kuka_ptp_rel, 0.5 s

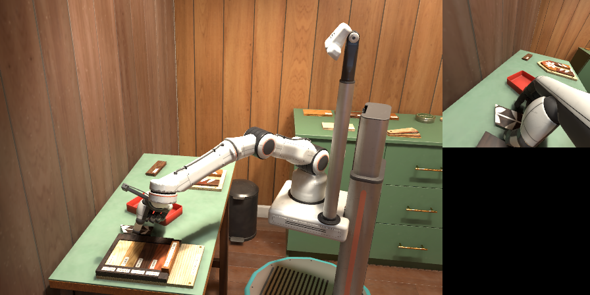R joints -63 58 45 -77 109 113, 555 573 23, 41 15 -90, 33 -94 -1, 42, tips 20 21 177, 22 106 178, 9 62 105, -14 57 94, -30 55 84. Torso joints 412. Base. Camera -209 1597 874, 36 -84 -40, -92 -40 1

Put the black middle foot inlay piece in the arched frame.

PTP_REL {A1 -0.06, A2 0.03, A3 -0.35, A4 -0.26, A5 0.49, A6 -0.09}
GRIP(26.0)
SET_thumb({thumb_x 2.5, thumb_y 17.0, thumb_z -0.5})
SET_index({index_x 0.1, index_y -10.1, index_z 0.0})
